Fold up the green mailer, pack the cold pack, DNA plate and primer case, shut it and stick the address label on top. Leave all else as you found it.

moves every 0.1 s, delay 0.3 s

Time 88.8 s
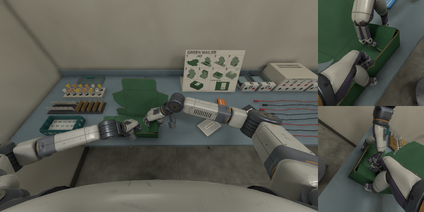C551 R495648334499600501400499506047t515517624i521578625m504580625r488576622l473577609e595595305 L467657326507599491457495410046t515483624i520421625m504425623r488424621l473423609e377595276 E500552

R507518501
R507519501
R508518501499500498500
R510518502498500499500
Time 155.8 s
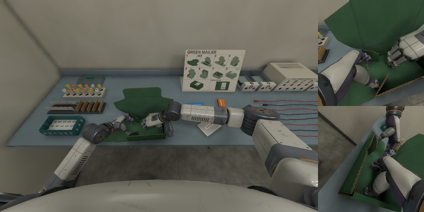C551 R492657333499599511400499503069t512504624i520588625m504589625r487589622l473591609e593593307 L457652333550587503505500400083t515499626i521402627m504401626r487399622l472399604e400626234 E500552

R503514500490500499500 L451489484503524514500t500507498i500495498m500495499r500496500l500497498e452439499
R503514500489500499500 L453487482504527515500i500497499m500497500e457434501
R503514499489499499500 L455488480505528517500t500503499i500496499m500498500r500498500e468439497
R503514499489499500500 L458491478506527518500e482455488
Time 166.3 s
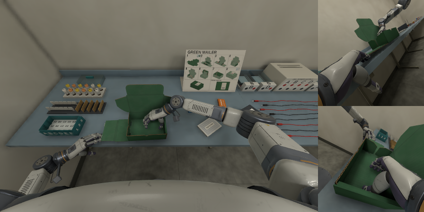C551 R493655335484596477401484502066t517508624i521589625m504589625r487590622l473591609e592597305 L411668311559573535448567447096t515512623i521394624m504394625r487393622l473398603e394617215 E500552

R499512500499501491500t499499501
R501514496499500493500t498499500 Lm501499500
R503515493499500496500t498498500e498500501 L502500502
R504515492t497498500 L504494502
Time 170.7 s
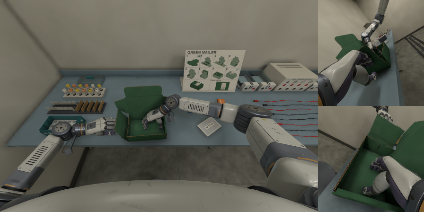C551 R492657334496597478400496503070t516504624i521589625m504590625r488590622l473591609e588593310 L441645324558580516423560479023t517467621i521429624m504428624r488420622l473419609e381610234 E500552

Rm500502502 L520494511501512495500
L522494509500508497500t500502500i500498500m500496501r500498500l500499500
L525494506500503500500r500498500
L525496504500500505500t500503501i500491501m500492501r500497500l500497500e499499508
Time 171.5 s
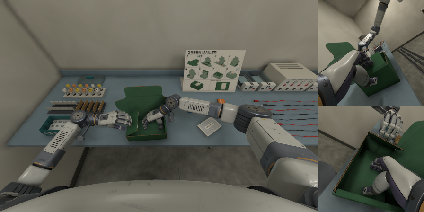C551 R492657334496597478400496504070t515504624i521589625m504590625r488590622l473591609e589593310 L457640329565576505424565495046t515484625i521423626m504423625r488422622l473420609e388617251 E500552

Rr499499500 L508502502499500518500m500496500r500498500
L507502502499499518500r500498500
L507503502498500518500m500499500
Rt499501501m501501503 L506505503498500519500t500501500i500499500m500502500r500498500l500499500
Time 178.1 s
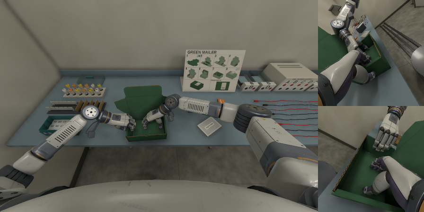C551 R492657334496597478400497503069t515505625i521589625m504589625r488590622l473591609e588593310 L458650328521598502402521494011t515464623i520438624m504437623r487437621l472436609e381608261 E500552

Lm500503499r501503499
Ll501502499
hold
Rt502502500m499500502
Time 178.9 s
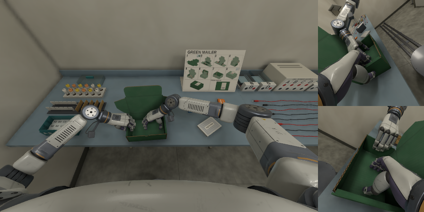C551 R492657334496597478400497503069t515504624i521589625m504589625r488590621l473591609e588593310 L458650328521598502402521494010t515464623i520440625m504438623r488438621l472438609e381608261 E500552

hold
L504501502500500502500t502488496i500508497m500501500
L507503503499500504500t500501500i500501500m500501500r500500499l501500500
L508508503499500507500t500502500i500498500m500498500r500498500l501498500
L508514502499500508500t500502499i500495500m500495500r500495500l500495500
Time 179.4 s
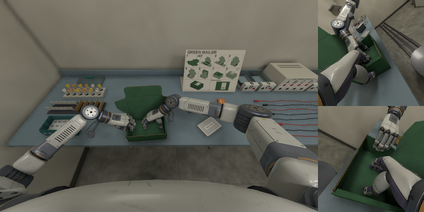C551 R492657334496597478400497503070t515504624i521589625m504589625r488590621l473591609e588593310 L458650328521598502402521494009t515463623i520440625m504438623r488438621l472438609e381608261 E500552

L506516502499500507500t500505500i500493501m500494501r500494501l500492500
L504513501499500505500t500501501i501502501m500501502r500503501l500505500
Rm500500503 L501509501500500502500t500500501i501500501m500502502r500503501l500505500
Rt503502501 L498504501500500499500t500499500i501499500r500505500
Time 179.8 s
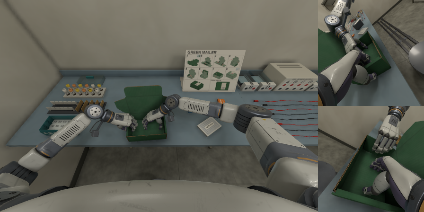C551 R492657334496597478400497503070t515504624i521589625m504589625r488590621l473591609e588593310 L459652329512599501401512494018t515471624i520438624m504437623r488436621l472436609e383609264 E500552

L496501501500500497500m500505500r500505500l500505500
L496501501500500496500m500503500r500501500
Rm499500502 L496500501500500495500t501487497i499508498m500503498r500502499l500501500
L496499501500500495500t502477493i499514496m500504497r500504498
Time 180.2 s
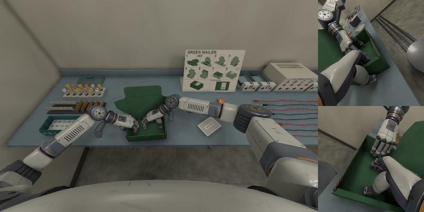C551 R492657334496597478400496503069t515505624i521589625m504590625r488590622l473591609e588593310 L460655329509600501401509494024t515475625i521436626m504436626r488437622l472438609e384610265 E500552

Rt502501500 L496498501500500495500t503470489i499517495m500507496l501500500
L496496501501499494500t503474490i500513496r500505498l501503499
Rt502501500 L497495502501499494500i500513496m500507498r501505498l501504499
L498494502501500494500t503477491m500506498l500504499
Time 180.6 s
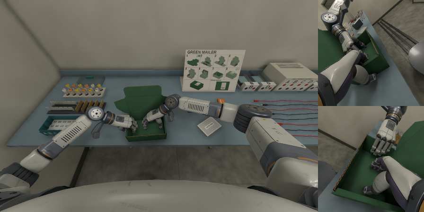C551 R492657334496597478400496503069t515505625i521589625m504590626r488590622l473591609e588593310 L459655329514599501401514494018t515471624i521438625m504438625r488438622l472440609e383609263 E500552

Lt502478491i499510496m500505499r500501500l500504499
Li499511496m500505498
Lt502477491i499512496m500506498r500501500l501504499
Rt502501500 Lt502476490r500502500
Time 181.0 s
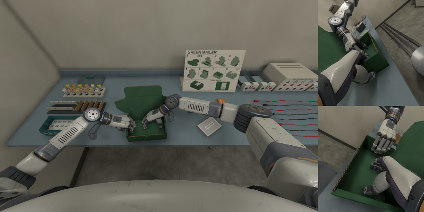C551 R492657334496597478400497503069t515504625i521589625m504589625r488590622l473591609e589593310 L458655328522598502403522494005t516463622i521444624m504443623r488442620l472441609e383609260 E500552

Rm498501502 Lt502475490m500506498l501504499
Lt502474489i498512495
Lm501506497r500503499
Li499512495l501504499
hold
R504509496t503501500 L500497502500499502500
R504497496 L501497501499499507500
R504479495506500496500t501500500 L502498501499499511500
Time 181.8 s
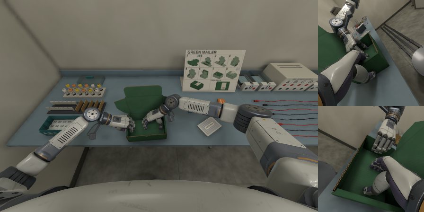C551 R492657334496597478400496502070t515504624i521589625m504589625r488590622l473591609e588593310 L458655328524597502403524494005t515464623i520445624m504444624r487443621l472442609e383610260 E500552

R503459494519501497500t498499500 L502500500499500512500
R501452491526505499500t498503500i500498500m501501499r500498500l499499500 L501502498499500512500i499515494m500507497l500501500
R498462485523512501500t498509500i500496500m502500498 L501502498499500511500
R496477483516518504500t499504500i500496500m501496498r500495500l500497500 L501503498499500510500
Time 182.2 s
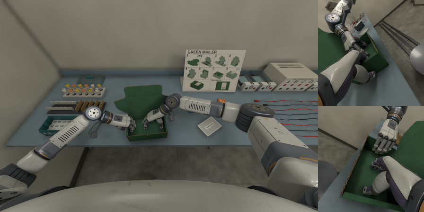C551 R493655333498597477400498503069t517505624i521589625m502591627r488590622l473591609e591591310 L458654328518598501402518494004t516463623i521445625m505444624r487444621l472443609e382608262 E500552

R495489485510520506500 L501503500499500510500
R495495486506521506500t500501500i500496500m500495500r500495500l499500499 L501503501499500510500
R495497487505521507500m500495500l499502499 L502502500499500510500
R495498486505521507500t500504500i500495500m500495500r500495500 L501501499500500508500
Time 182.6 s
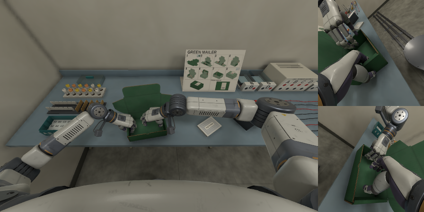C551 R493638329497599512402495517062t515511624i521585625m504589625r488587622l473586610e599584308 L458654328500600500400500494004t517463623i521444625m505445624r488446620l473445609e383608267 E500552

R495498486505521506500t500504500m500495500l499505498 L501501499
R494498486504521506500t500504500i500495500m500495500r500495500l499508498 L500501500
R492499486504521507500t500504500m500495500 Lt500474488i499513494
R489500487505521507500t500504500i500495500m500495500r500495500
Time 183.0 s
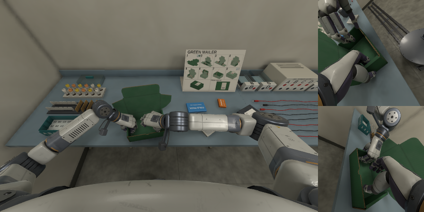C551 R491636323493598521412484544055t515512624i521581625m504583625r488582622l474583611e599597301 L458655328487599499401487493004t516464624i521445625m505446624r488446620l473445609e385608270 E500552

R486500487507522506500t500504500m500496500e466534483
R475502488509523506500t500504500i500496500m500495500r500495500e451535483
R460505490511524507500t500504500i500497500e434535481
R449507492512525507500t500504500i500496500m500495500r500496500e422531478
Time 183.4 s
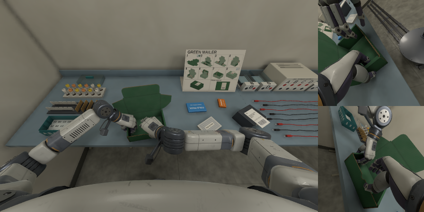C551 R488635318491596528428475565046t515516624i521577625m504578625r488577622l473589609e591612293 L458655328486599499401486493004t516464624i522445625m505446623r488446620l473445609e386608271 E500552

R444507493514525507500t499500500i500499500m500499500e417524473
R454507495512519506500t500508498i500496499m500498499e434517470
R477508498506509503500t500503500i500499500m500499500l500496500e469510477
R496508501t501506499i500497500m500498500l500484500e494506487
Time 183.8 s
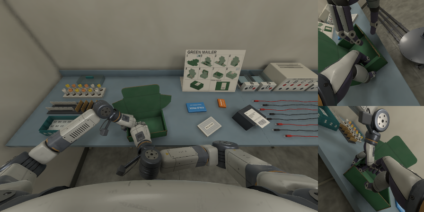C551 R476637314494590542456459580037t515521624i521572625m504572625r488572622l473590609e565625285 L458655328486599499401486493004t516464624i522445624m505446623r488446620l473445609e385608270 E500552

R502505502500500500500t501512498i500493499m500496500l500483500
Rt500502500i500499500m500499500l500494500
Rt499495501i500502500m500501500l500496500
Rl500497500
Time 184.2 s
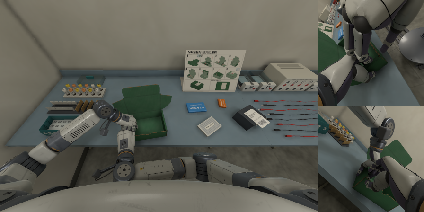C551 R461640313499584554477447582028t515526624i521569625m504570625r488570622l473584610e549631276 L458655328486599499401486493004t516464624i522445624m505446623r488446620l473445609e386608271 E500552

hold
Lt499474489i498512496m500506497
R501499500
hold
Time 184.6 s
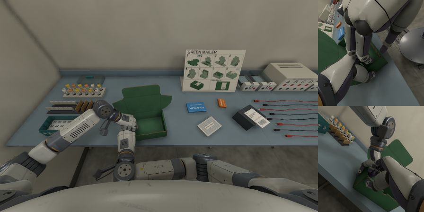C551 R461640313499584554477447582028t515526624i521568625m504569625r488570622l473573609e549631276 L458655328487599499401486493004t516464624i522445624m505446623r488446620l473445609e386608271 E500552

R500499501
hold
hold
hold
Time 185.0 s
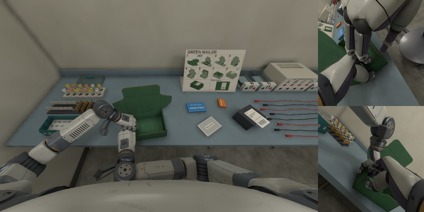C551 R462640313499584554477447582030t515524624i521569625m504569625r488570622l473572609e549631276 L458655328486599499401486493004t515464624i521445625m504446623r488446620l473445609e386608271 E500552

R502504501500495500500
R505507502500491500500
R505510503500492500500
R502511503
R500512503r499500500
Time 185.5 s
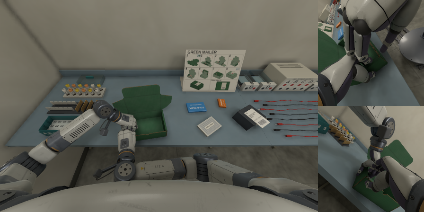C551 R462640314498584554475447581030t515524624i521569625m504569625r488570622l473572609e551631277 L458655328487599499401487493004t515464624i521445625m504446623r488446620l473445609e386608271 E500552

R500514504
R501514504i500499501
hold
Ri500495500
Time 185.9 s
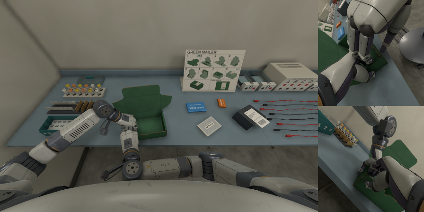C551 R462643315493583555470446578030t515524624i521570625m504569625r488569621l473572609e555630278 L458655329486599499401486493004t515464624i520445625m504446623r488446620l473445609e385608271 E500552

Ri501494500r500501501
Ri501493500
Ri501492499 Lt498480492i500509496
Ri500491499r500501500 Lt497485494i500507497m500505498r500499501
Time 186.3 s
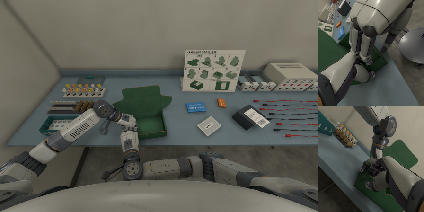C551 R462643315492582556470444578032t515524624i521573626m504569625r487569622l473572609e556631278 L458655329486599499401486493004t515464624i520445625m504446623r488446620l473445609e386608272 E500552

Lt497488495i500505498m500504498l500499500
Ri500490499r500502500 Lt497490497i500504499m500503499
Lt497491497i500503499
Ri500489498 Lt498492497i500502499m500502499
Ri500488498 Lt498493497l500499500
R501512504497501497500r500503500 Lt498493498m500501500
Ri500487498 Li500502500
Ri500487498 Lt499494499l500499501
Ri500486498 Lt499494498
Rr500504501
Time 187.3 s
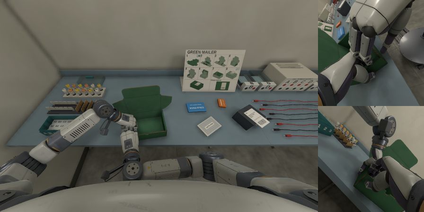C551 R462643315492582556470444577032t515524624i521572626m504569625r488569621l473572609e556631278 L458655329486599499401486493006t514465624i521444625m504445624r488445621l473444609e386608271 E500552

Ri500485497 Ll500501500
R502510503 Lt499492498i500504499m501502499
R502501501i499484496e499498503 Lt500483494i499508497m501505498r500501500l500502499
R504490498e499498504 Lt502473488i499513494m501507496r500502499
R515486490e509499500 Li499513494r500503499
R526486487498499499500i500497499l500501500e521500498 Lt502473488i499514494m500508496
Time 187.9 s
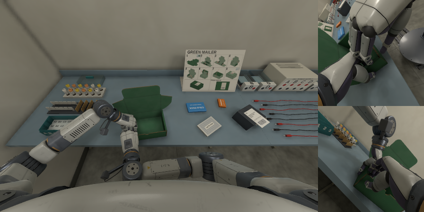C551 R462643315492582556470444577032t515524624i522572626m504569625r488569621l473572609e555631278 L458655329486599499401486493006t514465624i521444625m504445624r488445621l473443609e386608271 E500552

R529490506496497498500i500510502r500499500e530494508
R526492531494493496500t500499500i500513503m500501500e532486522 L500500502
R523493547492491495500i500510502e534479529 L499501512500502500500
R522493549492491495500i500505501l500501500e533476529 L499501523500504500500
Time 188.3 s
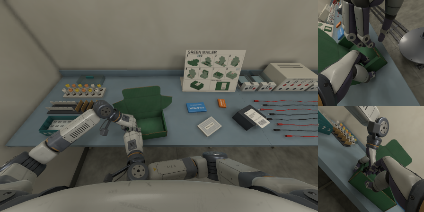C551 R470638311494584553468448579025t515524624i521558623m504569625r488572622l473572609e560630278 L458655328486599499401486493004t515463624i520444625m504445624r487446621l473445609e386608271 E500552

R522493547492491495500e532473527 L499500528500504500500
R524493545492489494500e535469526 L500500528500504500500
R527495536493483493500e542463523 L499500528500504500500
R531497527494476491500 L499500528500504500500
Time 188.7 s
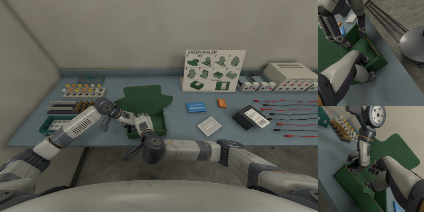C551 R479635329494590543455459579032t514523624i521570625m504570625r488571622l473573609e573623287 L458655334487599500401486497004t514463624i520444625m504445624r487446621l473445609e388608274 E500552

R532498518494473490500 L499500528500504501500
R532498514495472491500 L500500527500505501500
R530500512495472491500 L499500527501505500500
R531500512495471490500 L499500526501504500500t502480492i500511496m501507497
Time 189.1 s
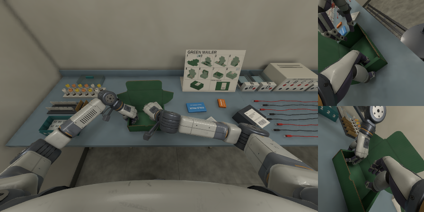C551 R491633342495594533431473567032t514523624i521570625m504570625r488571622l473573609e590608297 L457655345487599500401487503004t514463624i520444625m504445624r487446621l473445609e393609282 E500552

R530500512494471490500 L500500517t501493498i500504499m500502499r500501500
R530501512494472491500 Lt500501500i500499500m500499500r500499500l500499500
R527507511495475491500 Lt500503500i500497500m500497500r500497500l500496500
R523513508496478493500 Lt500504500i500495500m500495500r500496500l500494500
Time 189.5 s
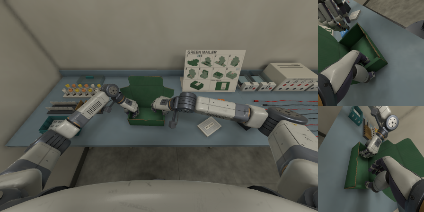C551 R504633347496597525407487535032t514523624i521570625m504570625r488571622l473573609e606588301 L457655356486599501401486509004t514464624i520444625m504445624r487445621l473445609e399607291 E500552

R513511504497486496500 L499501500t500513500i500488500m500485501r500485500l500488501
Lt501512500i500487500m500487501l500490501
L500500500t501508500i500491500m500491501r500489500l500490500
L500499499500500499500t501502500l500493500
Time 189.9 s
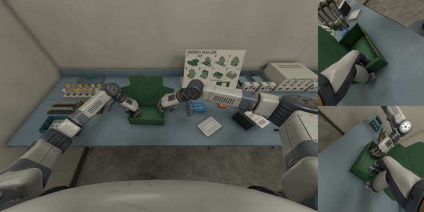C551 R514635351500598519400498506032t514523624i521570625m504570625r488571622l473573609e609576304 L458655357486599501401486509011t514467624i520441625m504442624r487443621l473441609e400607292 E500552

L499495498503497495500
L498490497506495490500t500499500
L498479495508495489500i501500500
L498470494509496492500
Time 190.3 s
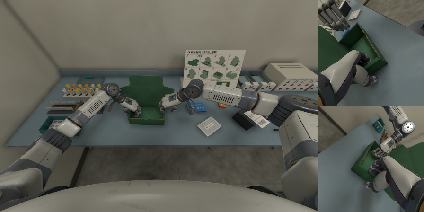C551 R515636351500598517400500501032t514523624i521570625m504570625r488571622l473573609e609576304 L457655357487599501401487509034t515478624i520429625m504429625r487429621l473429609e400607292 E500552

L498463493510497496500
L497463492509499499500
L489474491504500500500
L482490490499500500500
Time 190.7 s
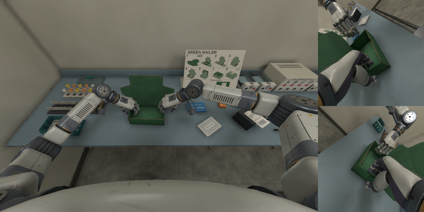C551 R515637351500598517400500501032t514523624i521570625m504570625r488571622l473573609e609576304 L457647355499599511400499502033t515477624i521429625m504429625r487429621l473427609e394607284 E500552

L485499493
L493501497
hold
hold
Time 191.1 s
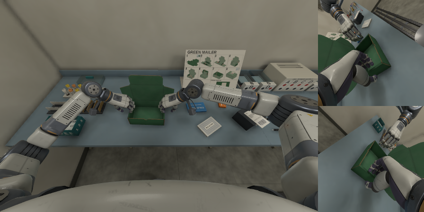C551 R515637351500598517400500501032t514523624i521570625m504570625r488571622l473573609e609576304 L452636351500598518400500500033t515477624i521429625m504429625r487428621l473427609e387604280 E500552

hold
R499503496500502499500 L500502501500503500500
R499505492500504500500 L499505502500505500500
R499508493 L500508502
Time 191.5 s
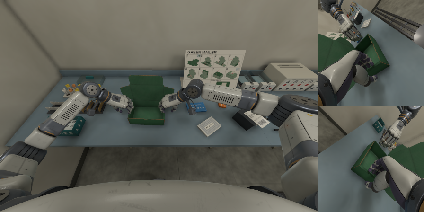C551 R515637351500598517400500501032t514523624i521570625m504570625r488571622l473573609e609576304 L451637351500598517400500501033t515477624i521429625m504429625r487428621l473427609e385603278 E500552

R500509497500502500500 L500509500
R500510499 L500510499
R501511500 L499513500i500499501
R501514501i501502500 L499515500i500498501
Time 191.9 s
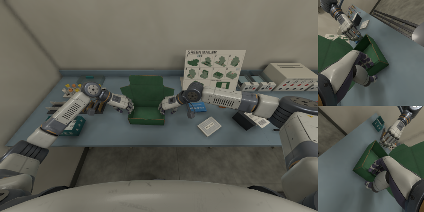C551 R515639349501598517400500505032t514523624i521570625m504570625r488571622l473573609e609577304 L451638352501598518400500505033t515477624i521430625m504429625r487428621l473427609e386604279 E500552

R502516501 L497517500i500497502
R503518501i502503501 L496519501i501496502
R504519501i502504502 L496520501i501495502
R504519501i502505503
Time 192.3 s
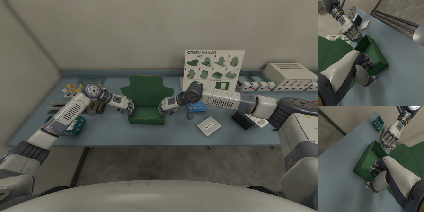C551 R514640350499598519400498506031t514523624i520568624m504570625r488571622l473573609e609578305 L452639353502598519400501505032t515477624i520432624m504429625r487428621l473427609e387605280 E500552

Li502494502
R504519501i503506503 L496520502i502494503
Li503493503
Ri503507503
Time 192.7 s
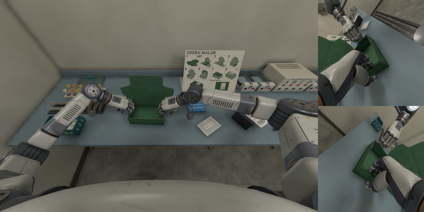C551 R514640350498598519400497506031t514523624i520568624m504570625r488571622l473573609e609579305 L452640353504598519400503505032t515477624i520432624m504429625r487428621l473427609e386605280 E500552

Ri503507503 Li503492503
hold
Ri503508503 Li503491503
hold
R503521500i503509502 L497522501
R503522500 L497523501i503490502
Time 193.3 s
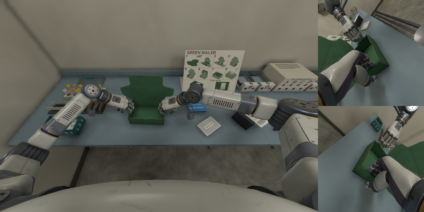C551 R514639350497598519400496506031t514523624i521568625m504570625r488571622l473573609e609578305 L451639354504598519400503505032t515477624i521432625m504429625r487428621l473427609e386605281 E500552

R503523500i503510502 L497524501
R503524500i503510502 L496525501i503489502
hold
Ri503511502 L497525501
Li503489502
hold
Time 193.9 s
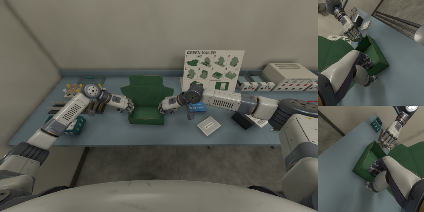C551 R514639351497598520400496506031t514523624i521569625m504570625r488571622l473573609e609579305 L451639354504598519400504505032t515477624i521431625m504429625r487428621l473427609e386605281 E500552

hold
R502515500 L497525501
R500506500i503511501 L497524501i503488503
R498495501498499496500 L498516500
R500485502499500497500t501494500i502510500m500506500r500506500l500506500 L499506500
R522480502499507499500t501482500i499513498m500515500r500512500l500517500e519483489 L500496500i503488502
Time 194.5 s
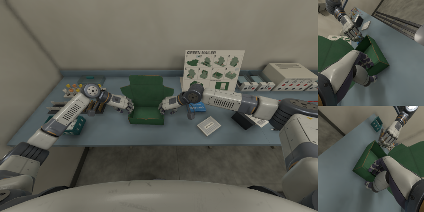C551 R515639350498598519400496506033t514523624i521571626m504570625r488571622l473573609e610578305 L451639354505598519400504505033t515477624i521430625m504429625r487428621l473427609e386605281 E500552

R547486499498515501500t500472500i498520498m500524501r500522500l500523497e535483472 L498486500i502489501
R556493499498524502500t500473499i498521498m500528500r500523501l500520494 L485479502502500502500i499503499
R547497501498530503500t500482499m500521500r500519499l500513494 L468483502502500501500i497509498
R535501507497533503500t500490498r500511499l499509495 L457488505502500500500i498510498
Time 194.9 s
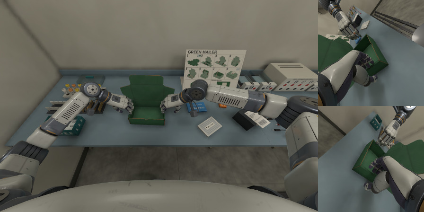C551 R521633348502599516401500512057t515513625i523588626m504580625r488580622l473586610e613574301 L452638351502599517400501505038t515477624i524420628m504429625r487428621l473427609e387604278 E500552

R527503513496533503500t500496499r500508499 L457491506502500500500
R523504516497533503500 L473495505
R523504518497533503500
R522505519497533503500
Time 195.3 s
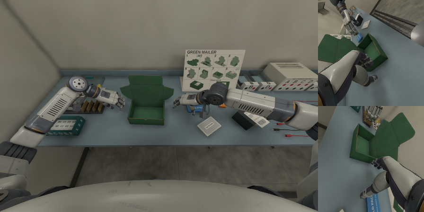C551 R539632350503599512415497552096t515489623i522606624m504605626r488603622l473602604e625572288 L438630354501598520400500505034t515477624i521428626m504429625r487428621l473427609e381599278 E500552

R523507523497534503500
R526512528497533503500
R531518533497531503500e493509506
R538525537498526502500e492507508 L500501500
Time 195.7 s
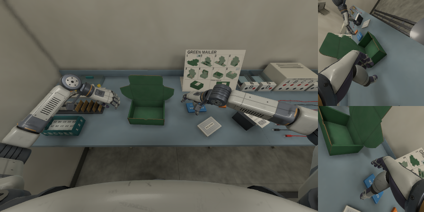C551 R548634357503600505448497586096t515488623i521606624m504606626r488607622l473601604e626574285 L433629354501598521400500505033t515477624i521429625m504429625r487428621l473427609e379597276 E500552

R538528536498520501500
R525520524499512501500
R509508509
hold
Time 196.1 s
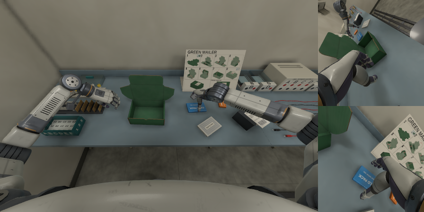C551 R563642370501600501487499599096t515488623i521606624m504606626r488607622l473601604e624578287 L433629354501598520400500505033t515477624i521429625m504429625r487428621l473427609e379597276 E500552

hold
hold
hold
hold
